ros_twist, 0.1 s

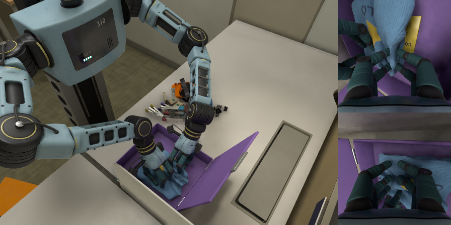R 508 -131 794, 47 -7 -88, -88 -4 -47, 11, tips 19 -14 131, 19 14 131, -19 13 131, -19 -14 131. L 515 -54 780, 0 -53 -85, 0 85 -53, 6, tips 19 9 127, 19 -13 130, -19 -11 129, -19 8 128. Base. Camera 745 -386 1563, -40 50 -77, 78 62 0

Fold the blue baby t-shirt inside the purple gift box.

right_twist: {linear: {x: 0.003, y: -0.002, z: -0.021}, angular: {x: 0.00, y: 0.00, z: 0.00}}
right_gripper: {position: 0.012}
right_thumb: {thumb_x: 0.000, thumb_y: 0.000, thumb_z: 0.000}
right_index: {index_x: 0.000, index_y: 0.000, index_z: 0.000}
right_middle: {middle_x: 0.000, middle_y: 0.000, middle_z: 0.000}
right_ring: {ring_x: 0.000, ring_y: 0.000, ring_z: 0.000}
left_twist: {linear: {x: 0.000, y: 0.000, z: 0.000}, angular: {x: 0.00, y: 0.00, z: 0.00}}
left_gripper: {position: 0.000}
left_thumb: {thumb_x: 0.000, thumb_y: 0.000, thumb_z: 0.000}
left_index: {index_x: 0.000, index_y: 0.000, index_z: 0.000}
left_middle: {middle_x: 0.000, middle_y: 0.000, middle_z: 0.000}
left_ring: {ring_x: 0.000, ring_y: 0.000, ring_z: 0.000}
cmd_vel: {linear: {x: 0.000, y: 0.000}, angular: {z: 0.00}}
